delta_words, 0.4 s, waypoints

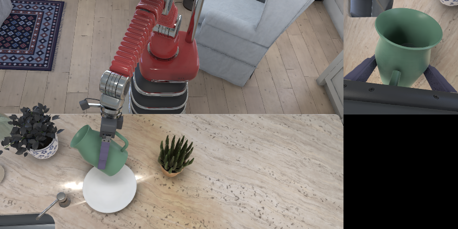R -113 968 412, -14 87 -47, -7 47 88, 109. Camera 2032, 11 85 52, 99 -13 0

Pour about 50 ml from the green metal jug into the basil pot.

R left 11 down 9 near 9 tipnear 5 ccw 2 tipright 10 close 10
